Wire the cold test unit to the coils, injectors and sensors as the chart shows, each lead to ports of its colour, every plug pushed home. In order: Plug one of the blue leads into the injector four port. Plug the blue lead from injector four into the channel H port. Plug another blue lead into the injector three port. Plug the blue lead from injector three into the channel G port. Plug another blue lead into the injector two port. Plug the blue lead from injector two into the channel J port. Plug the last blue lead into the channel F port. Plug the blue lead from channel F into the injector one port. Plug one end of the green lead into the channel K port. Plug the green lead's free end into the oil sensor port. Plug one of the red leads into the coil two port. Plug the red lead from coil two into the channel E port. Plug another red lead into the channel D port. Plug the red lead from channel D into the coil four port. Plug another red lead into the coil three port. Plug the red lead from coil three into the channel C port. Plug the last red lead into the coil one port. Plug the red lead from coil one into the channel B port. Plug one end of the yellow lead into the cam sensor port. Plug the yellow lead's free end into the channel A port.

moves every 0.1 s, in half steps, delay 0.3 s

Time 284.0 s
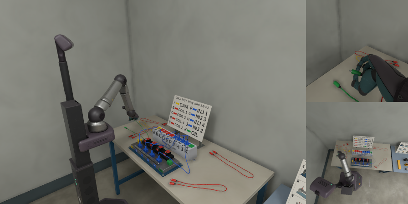C519 R437696697464586537552485584002t519534606i520557608m507545563r490543556l478542551e431575621

R517434451514484494500
R517432451514484494500
R517432451514486494500
R517432451514486494500
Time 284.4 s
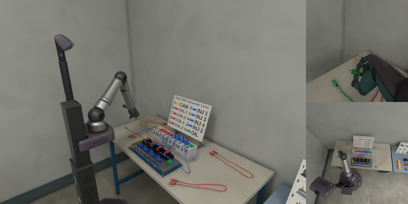C519 R440686690465585540544477587002t519534606i520557608m507545563r490543556l478542551e434568613

R517434451512486492500
R518434449512484492500t501510495i500490494
R518434449514484494500t501509495
R518434449514484494500t501508496i501492495
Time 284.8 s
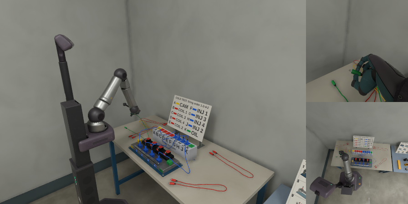C519 R442676684465583543537470588002t519534606i520557608m507545563r490543556l478542551e434563606

R517432451514486494500
R516432452514486494500t500509496i502491495
R517430454515486495500t500508496i501492495
R517428457515484495500t500509496i501491495
